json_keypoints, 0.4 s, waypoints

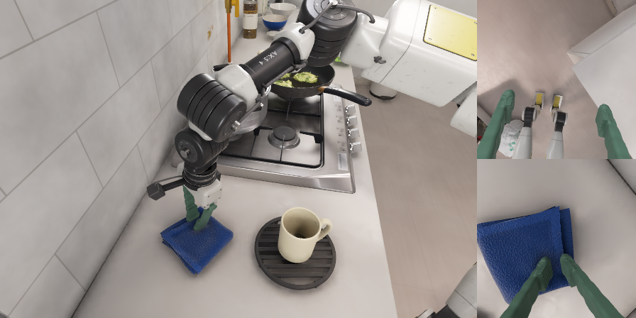R 650 -578 888, 10 -10 -99, 14 -98 12, 14. L 512 -18 1035, 0 0 -100, 0 -100 0, 124. Camera 791 -181 1456, -40 -62 -67, -84 55 0
{"right": {"points": [638.7, -565.2, 1006.3, 648.1, -561.1, 885.6, 652.8, -594.3, 889.6]}, "left": {"points": [512.7, -17.5, 1155.3, 512.4, -89.5, 1035.2, 512.3, 54.5, 1035.3]}}

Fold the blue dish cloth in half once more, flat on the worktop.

{"right": {"points": [606.3, -576.5, 1005.3, 618.0, -565.7, 885.1, 617.4, -599.7, 886.8]}, "left": {"points": [512.6, -17.7, 1155.3, 512.4, -89.6, 1035.3, 512.2, 54.4, 1035.4]}}
